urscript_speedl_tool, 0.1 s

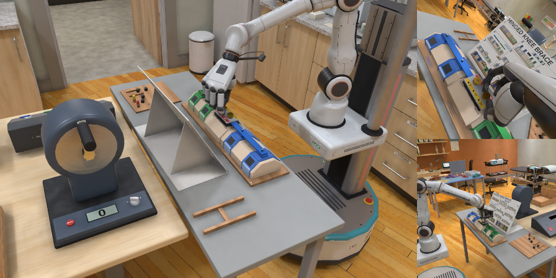R 67 731 1200, 0 100 0, -55 0 -83, 2, tips 12 49 155, 37 82 157, 9 63 99, -14 59 88, -30 58 79. Base. Camera 825, 1 59 81, 100 -2 0

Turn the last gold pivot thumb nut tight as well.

speedl(in_tool([0.000, 0.000, 0.000, 0.00, 0.00, 0.00]), a=5)
rq_move(255)
set_thumb([0.000, 0.000, 0.000])
set_index([0.000, 0.000, 0.000])
set_middle([0.000, 0.000, 0.000])
set_ring([0.000, 0.000, 0.000])
set_little([0.000, 0.000, 0.000])
set_base([0.000, 0.000, 0.00])
